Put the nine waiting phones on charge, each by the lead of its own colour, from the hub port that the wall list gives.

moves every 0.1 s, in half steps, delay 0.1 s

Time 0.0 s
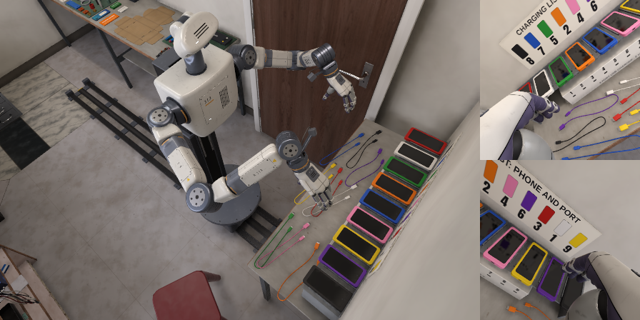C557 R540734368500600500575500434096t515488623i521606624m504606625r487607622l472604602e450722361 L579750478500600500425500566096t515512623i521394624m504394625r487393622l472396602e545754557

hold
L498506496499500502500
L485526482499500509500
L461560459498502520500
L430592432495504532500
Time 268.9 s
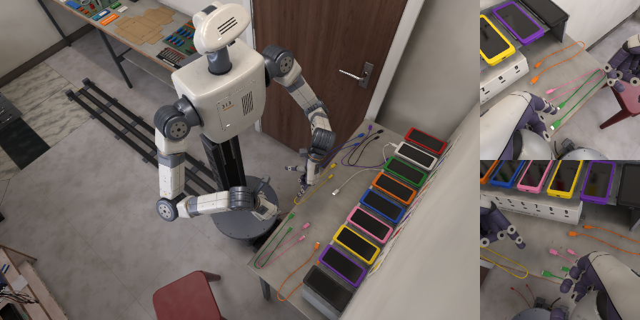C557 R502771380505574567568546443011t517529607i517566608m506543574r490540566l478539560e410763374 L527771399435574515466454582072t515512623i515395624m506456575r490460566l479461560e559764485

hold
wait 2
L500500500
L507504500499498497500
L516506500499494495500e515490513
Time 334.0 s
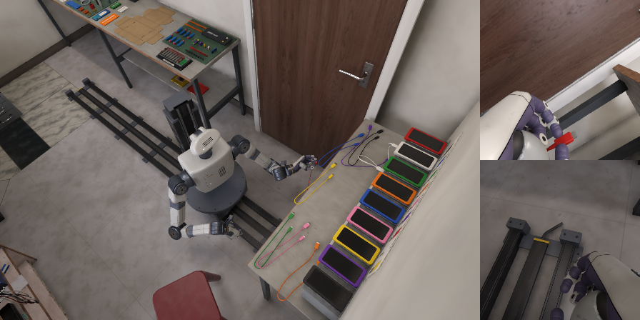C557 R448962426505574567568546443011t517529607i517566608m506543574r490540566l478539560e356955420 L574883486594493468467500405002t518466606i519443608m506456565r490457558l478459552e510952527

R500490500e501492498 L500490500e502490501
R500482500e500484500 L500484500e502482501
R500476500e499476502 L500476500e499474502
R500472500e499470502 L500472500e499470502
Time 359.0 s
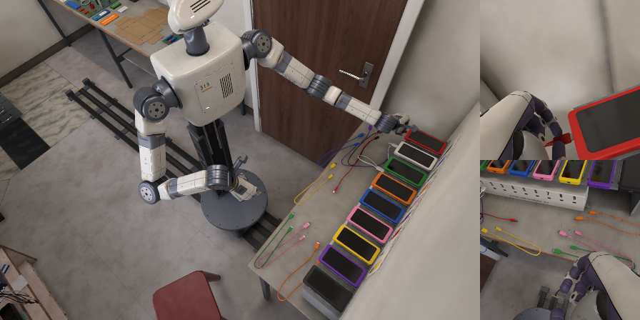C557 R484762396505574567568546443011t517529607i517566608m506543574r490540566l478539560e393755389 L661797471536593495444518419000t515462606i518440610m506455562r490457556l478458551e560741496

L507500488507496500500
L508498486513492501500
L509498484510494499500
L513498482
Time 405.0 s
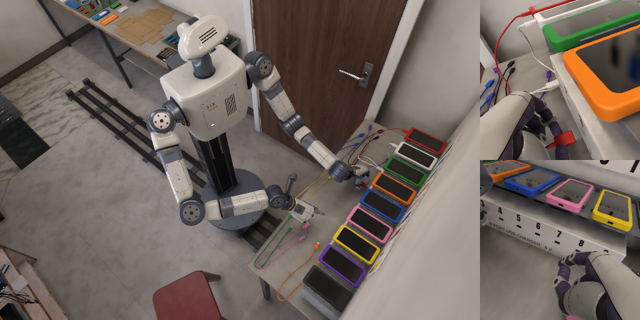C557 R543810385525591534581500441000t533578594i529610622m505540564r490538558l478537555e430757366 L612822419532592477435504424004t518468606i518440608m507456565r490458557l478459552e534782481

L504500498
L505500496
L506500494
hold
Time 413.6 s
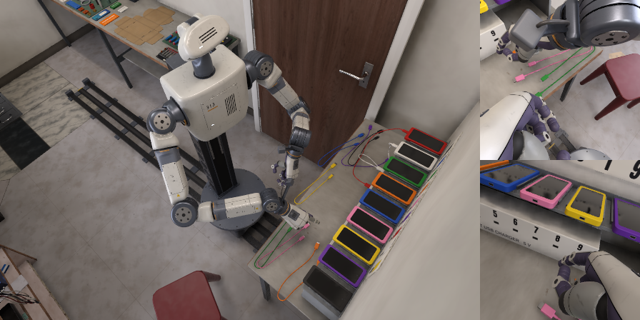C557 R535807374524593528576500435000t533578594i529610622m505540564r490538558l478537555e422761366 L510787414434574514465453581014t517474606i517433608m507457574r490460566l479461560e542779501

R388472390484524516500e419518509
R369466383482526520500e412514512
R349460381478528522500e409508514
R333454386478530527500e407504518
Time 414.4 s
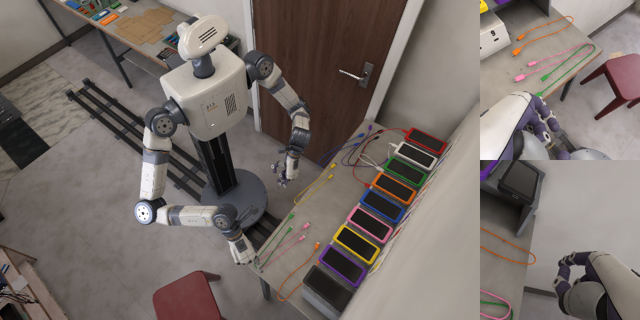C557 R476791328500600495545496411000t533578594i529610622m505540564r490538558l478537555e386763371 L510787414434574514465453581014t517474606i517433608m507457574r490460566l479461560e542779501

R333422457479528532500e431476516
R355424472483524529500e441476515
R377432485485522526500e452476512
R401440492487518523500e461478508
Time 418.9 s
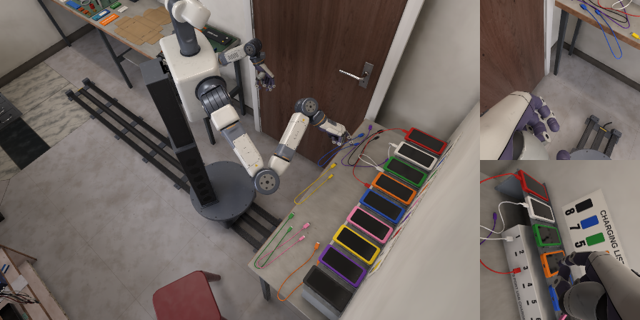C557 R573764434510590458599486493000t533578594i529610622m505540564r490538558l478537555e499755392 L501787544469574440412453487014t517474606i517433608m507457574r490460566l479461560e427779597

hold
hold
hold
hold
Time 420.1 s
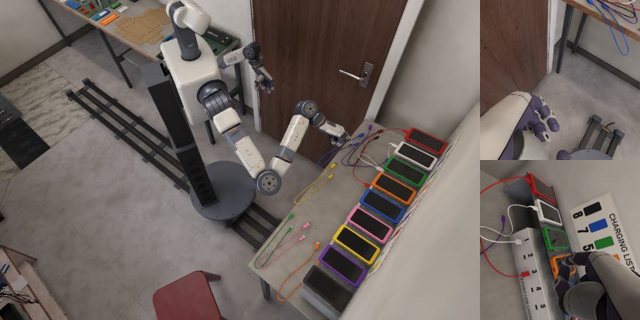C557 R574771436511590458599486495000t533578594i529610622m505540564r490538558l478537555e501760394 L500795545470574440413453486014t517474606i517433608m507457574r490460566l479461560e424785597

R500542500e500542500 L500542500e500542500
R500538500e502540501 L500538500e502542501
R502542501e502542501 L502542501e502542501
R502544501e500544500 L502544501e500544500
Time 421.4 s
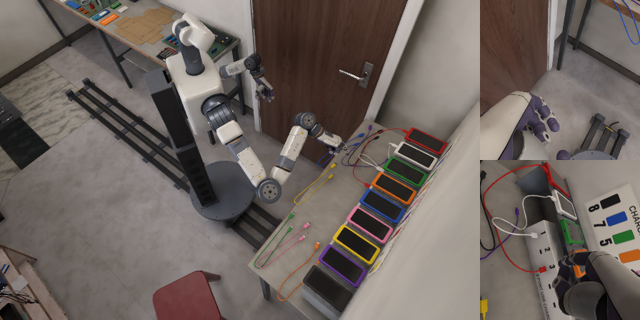C557 R574787436511590458599486495000t533578594i529610622m505540564r490538558l478537555e502778394 L500811545470574440413453486014t517474606i517433608m507457574r490460566l479461560e425803598

Rt495458529i492498501m501501505r500500502l500501500
Rt489431529i490496502m501502507r500501505l501501501
Rt485427514i491497501m501501506l501502504
Rt487447501m500502505
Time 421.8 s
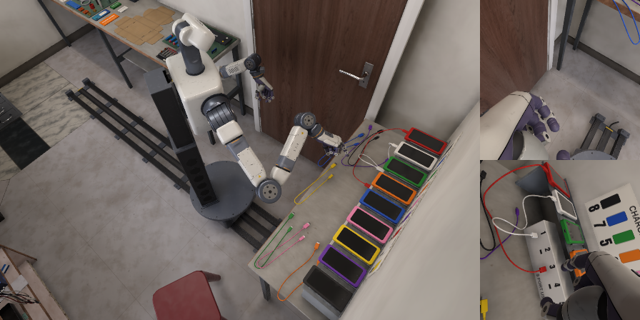C557 R574787436511590458599486495033t526527627i520608623m506542570r490538562l478538556e502779394 L500811545470574440413453486014t517474606i517433608m507457574r490460566l479461560e425803598

Rm500502504r500500502
Ri499500500r500500502
Rl500500501
Rr500501501
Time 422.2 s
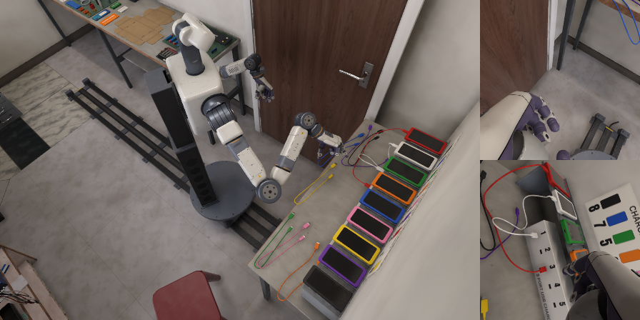C557 R574787436511590458599486495071t516488623i515605624m506544574r490539565l478539559e502779394 L500811545470574440413453486014t517474606i517433608m507457574r490460566l479461560e425803598

Rr500501501
Rr500501501
R503494499501502498500
R510484499501504494500e504506509
R517470498504506489500e506514517
R524456495507508483500e510520527
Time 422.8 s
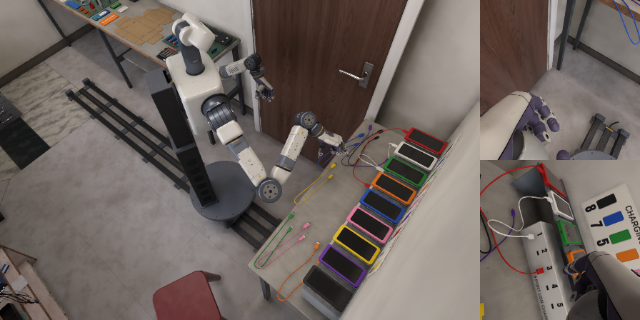C557 R575785436513590459598483493071t516488623i515605624m506544574r490540566l478539560e502779395 L500811545470574440413453486014t517474606i517433608m507457574r490460566l479461560e425803598

R527444493509512480500e514526536
R529434486511516476500e520528546
R528426479512520475500e524530555
R524422470515526474500e527530566
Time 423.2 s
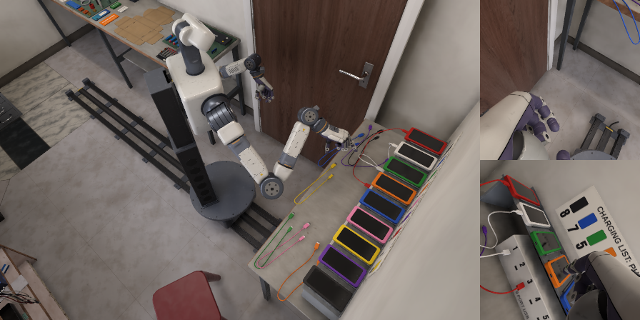C557 R581773434523591464594469482071t516488623i515605624m506544574r490540566l478539560e505784402 L500811545470574440413453486014t517474606i517433608m507457574r490460566l479461560e425803597

R519422463518530473500e531528578
R511426453521534475500e534526589
R500432444524538479500e538520598
R487438435526542483500e544508608
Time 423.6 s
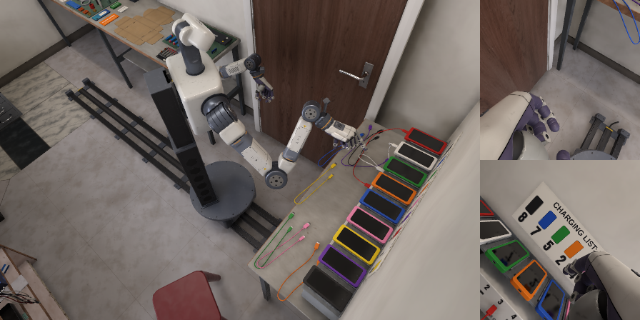C557 R585757426531590471580458457071t516488623i515605624m506544574r490540566l478539560e511790418 L500811545470574440413453486014t517474606i517433608m507457574r490460566l479461560e425803597

R473444422529544486500e551492617
R458444409529542489500e560470613
R443442398523534492500e564448590
R430436386513528494500e566426561
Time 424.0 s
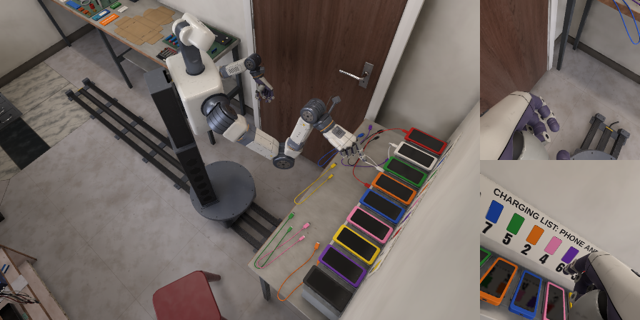C557 R579745410533593481560464428071t516488623i515605624m506544574r490540566l478539560e521788441 L500811545470574440413453486014t517474606i517433608m507457574r490460566l479461560e425803597

R417434376506522494500e564412532
R403438373503520495500e561402510
R388454374500518496500e554396494
R380476383501516498500e545396486
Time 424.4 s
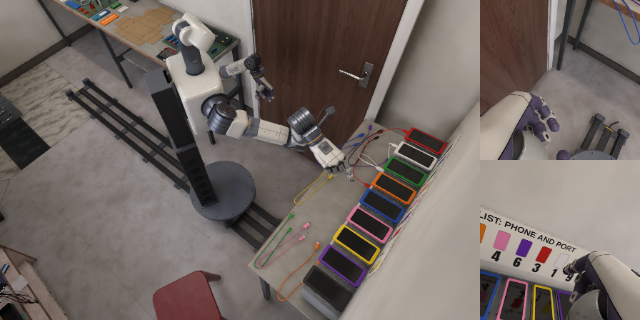C557 R561733384534592482547467418071t516488623i515605624m506544574r490540566l478539560e535770450 L501811545470574440413453486014t517474606i517433608m507457574r490460566l479461560e425803598

R381502397504512500500e536396481
R389526416511510502500e529396482
R404550438515506502500e521402484
R426566460519500504500e512404486
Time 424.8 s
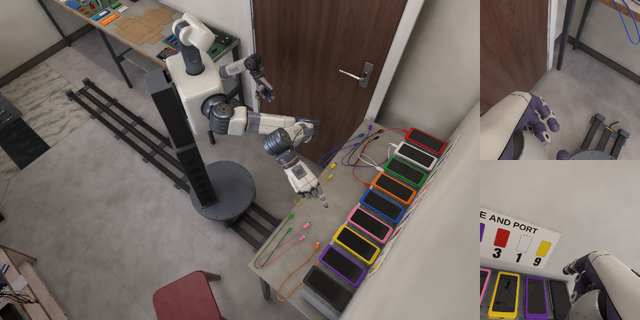C557 R538735365533593486541473413071t516488623i515605624m506544574r490540566l478539560e543748447 L500811545470574440413453486014t517474606i517433608m507457574r490460566l479461560e425803597

R446574478521494503500e509410489
R465576496522490501500e501418487
R481578510522486499500e500426493
R495572518520484498500e498430496
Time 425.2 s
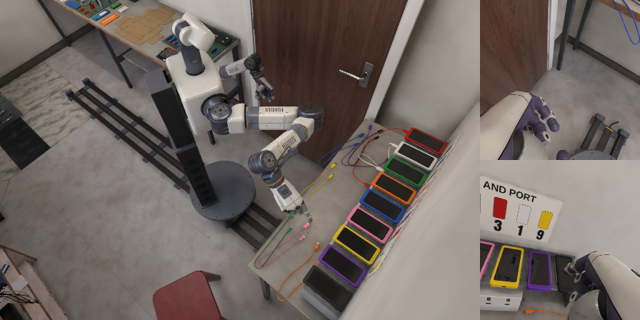C557 R528751362532595503546487412071t516488623i515605624m506544574r490540566l478539560e545730444 L500811545470574440413453486014t517474606i517433608m507457574r490460566l479461560e425803598

R506562526519484499500e493440496
R512550528515484497500e493450496
R514542529514484496500e493454496
R513534526511486497500e493464496
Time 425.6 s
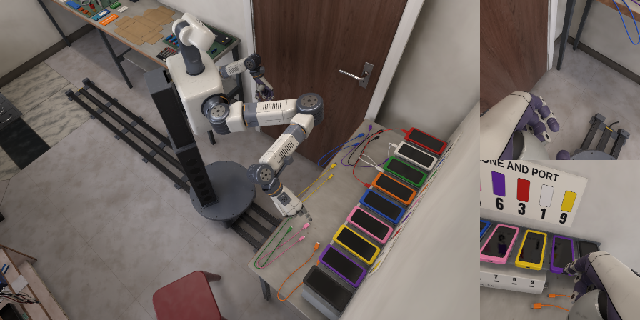C557 R529763368533592519556497417071t516488623i515605624m506544574r490540566l478539560e544717443 L501811545470574440413453486014t517474606i517433608m507457574r490460566l479461560e425803597

R511524520508490498500e494472499
R508516514505494499500e496480500
R505508507503496499500e497486498
Re500496500
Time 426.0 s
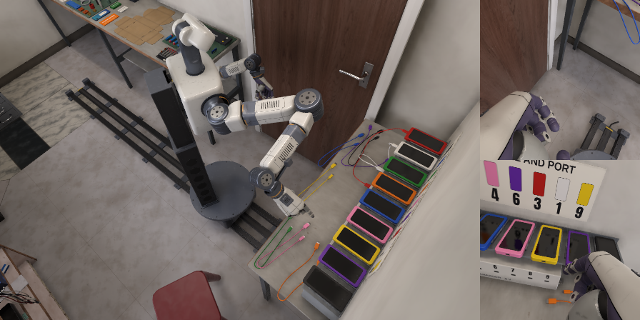C557 R531768372533591526561500421071t516488623i515605624m506544574r490540566l478539560e543710442 L500811545470574440413453486014t517474606i517433608m507457574r490460566l479461560e425803598

R500500500
hold
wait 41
B499500505
B499500519
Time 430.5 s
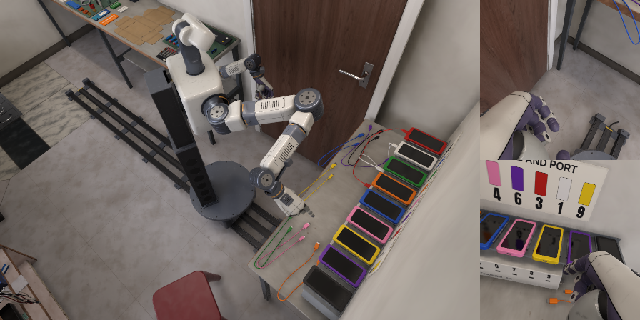C557 R532768373533591526562500421071t516488623i515605624m506544574r490540566l478539560e543710442 L500811545470574440413453486014t517474606i517433608m507457574r490460566l479461560e425803597

B500500537
B501500551
B500500556
B500500550
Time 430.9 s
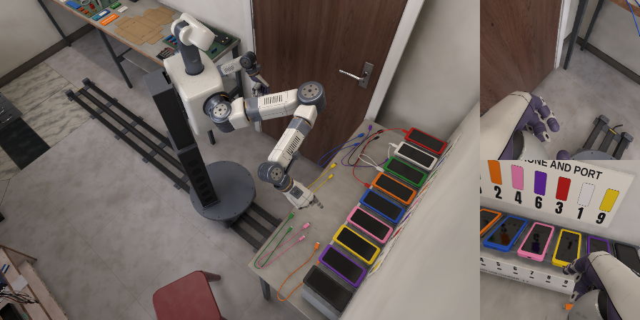C557 R542768383531591529569500427071t516488623i515605624m506544574r490540566l478539560e547710454 L495811552476574438414453478014t517474606i517433608m507457574r490460566l479461560e415803597

B500500536
B500500517
hold
L501500498
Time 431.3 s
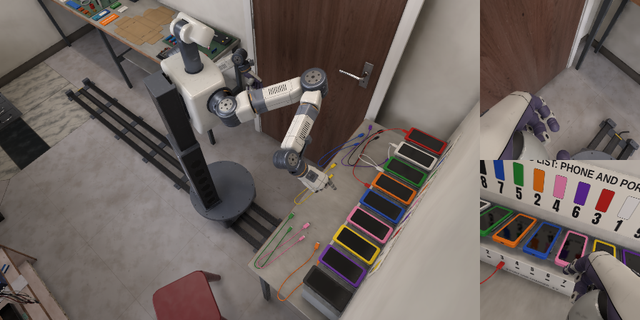C557 R554768397527591532576500435071t516488623i515605624m506544574r490540566l478539560e551710468 L489811560483574435417454469014t517474606i517433608m507457574r490460566l479461560e404803596

hold
hold
hold
hold
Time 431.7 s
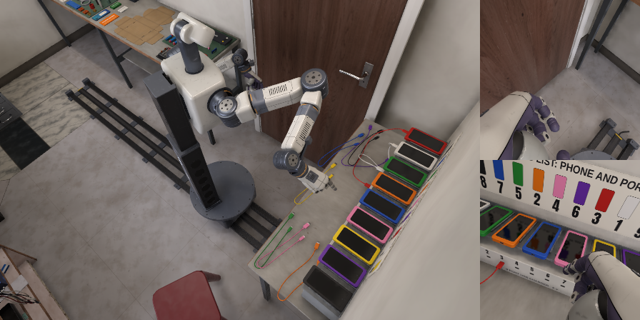C557 R554768397527591532576500435071t516488623i515605624m506544574r490540566l478539560e551710467 L489811560483574435417453469014t517474606i517433608m507457574r490460566l479461560e404803596

hold
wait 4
R496500495t500502501i500499500
R473500471499508502500t500515501i500489502
R448500442495514504500t500517498i500488501
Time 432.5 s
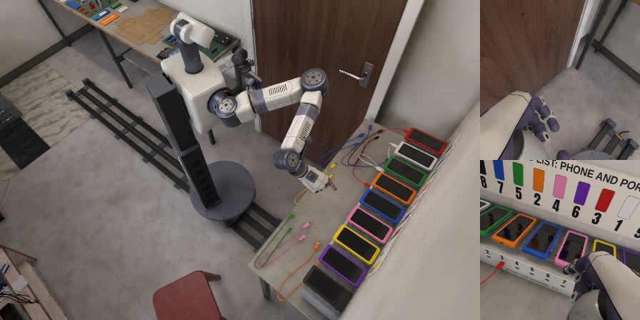C557 R554768397527591532576500435071t516488623i515605624m506544574r490540566l478539560e551710467 L489811560483574435417453469014t517474606i517433608m507457574r490460566l479461560e404803596

R431502423494518506500t499514497i499485496
R428508420495518504500t499510491i499488491
R438536432495516504500t501511485i501487483
R454566448495514504500t501512487i501490487
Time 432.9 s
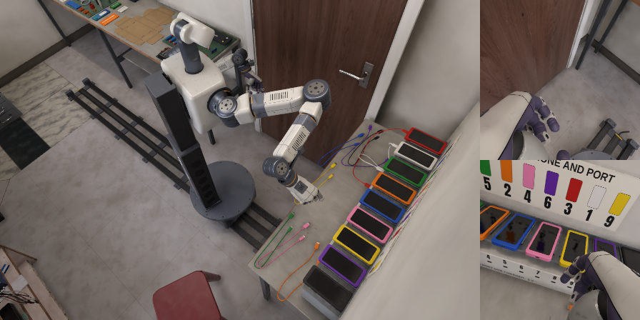C557 R539769380528593525567500426040t515509618i515584619m506544574r490540566l478539560e551713448 L489811560483574435417453469014t517474606i517433608m507457574r490460566l479461560e404803596

R477592471t501511491i502490492
R493606489t501508498i501494499
R501614498t500503499i501497499m500500499r500500499l501500499
R501612498t500502500i500496500m500499500r500501500l501500500
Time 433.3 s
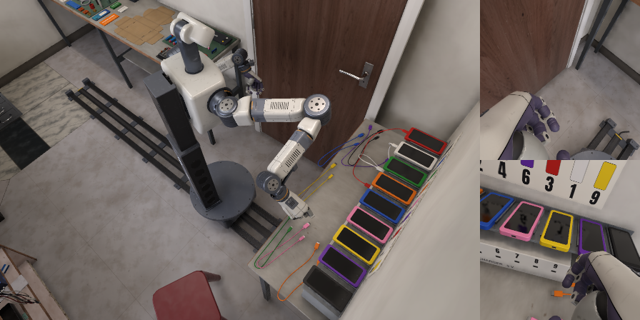C557 R535786375528593523564500423022t517521607i517573608m506544574r490540566l478539560e551717441 L489811560483574435417453469014t517474606i517433608m507457574r490460566l479461560e404803596

R501610498t500501499m500499500r500501500e489524455
R501610498i500497500m500500501r500500501
R503598499t500500499m500501500
R503578499t500503499i501496498m500501498r500500499l500500499
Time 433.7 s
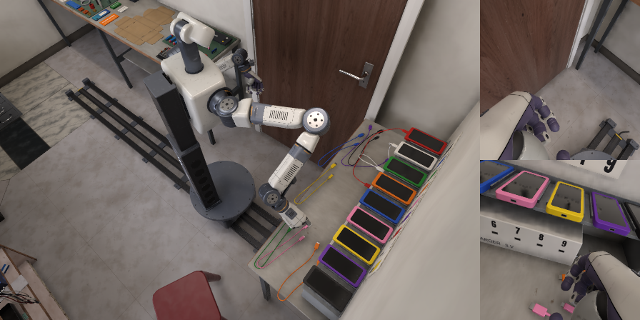C557 R535809375528593523564500423018t517523606i517569608m506543574r490541566l479539560e549723431 L489811560483574435417453469014t517474606i517433608m507457574r490460566l479461560e404803596

R500544500t500501500i500498499m500500499r500500499l499500500
Rt500503500i500496499m500500499r500500498l500500499
Rt500500501i499502501m500500501r500500501l500500501
hold
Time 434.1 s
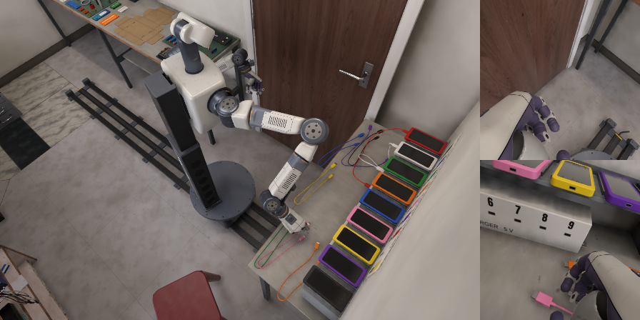C557 R535820374528593523564500423015t517525606i517566607m506544573r490540565l478539559e547727426 L489811560483574435417453469014t517474606i517433608m507457574r490460566l479461560e404803596

R504504500500502500500
R515526497500504500500i500501500
R528548495500506500500
R526554494
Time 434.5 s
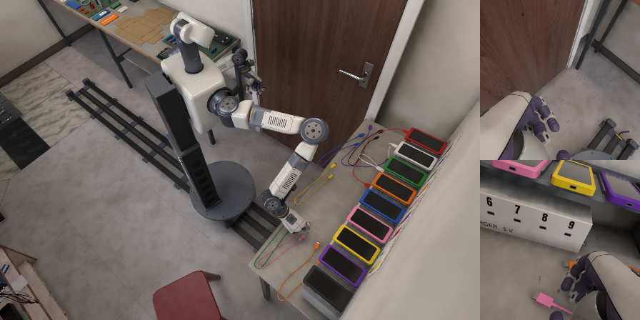C557 R537822374528593522563500422016t517525607i517569608m506544574r490540566l479539560e547727426 L489811560483574435417453469014t517474606i517433608m507457574r490460566l479461560e404803596

R518548497500504500500
R507536500
R502524501
R500512500
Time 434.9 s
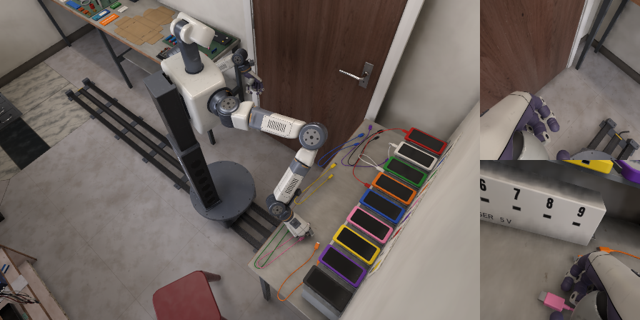C557 R541832374529593522560500420016t517525607i517569608m506544574r490540566l479539560e546731423 L489811560483574435417453469014t517474606i517433608m507457574r490460566l479461560e404803596

hold
hold
hold
Rt500505500i500495500
hold
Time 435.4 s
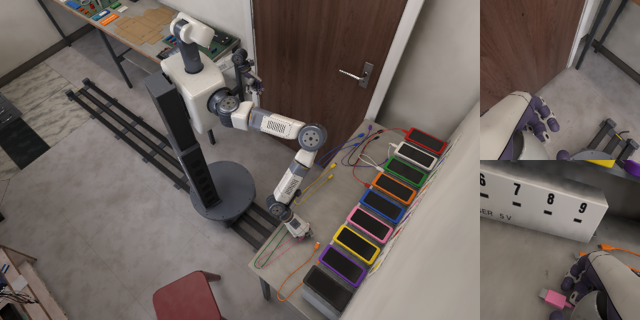C557 R541833374528593522560500420015t517526606i517568608m506544574r490540566l479539560e545731423 L489811560483574435417453469014t517474606i517433608m507457574r490460566l479461560e404803596

hold
Ri501495500
hold
Rt499498500i500495500
